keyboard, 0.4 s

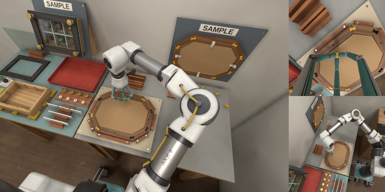R -111 671 423, 0 100 0, 12 0 -99, 5, tips 0 -8 199, 8 5 199, -8 5 199. Base. Camera 1583, 1 84 55, 100 -1 0

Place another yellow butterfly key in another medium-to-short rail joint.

> a101 s4 q10 x5
